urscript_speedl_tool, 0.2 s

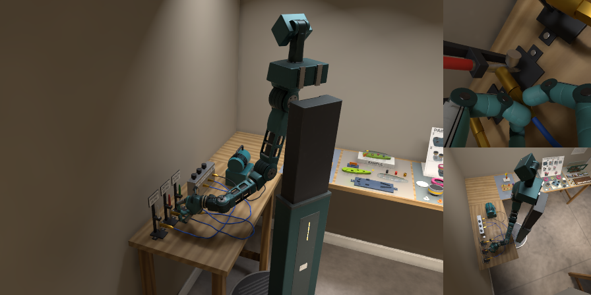R -196 1030 1419, -70 68 20, 65 73 -21, 7, tips 0 5 120, 14 8 136, -12 7 135. Base. Camera 1930, 0 43 90, 100 -1 0

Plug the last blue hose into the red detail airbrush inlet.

speedl(in_tool([0.001, -0.006, 0.007, 0.00, 0.00, 0.00]), a=5)
rq_move(237)
set_thumb([0.000, -0.005, 0.007])
set_index([0.000, 0.000, 0.000])
set_middle([0.000, 0.000, 0.000])
set_base([0.000, 0.000, 0.00])
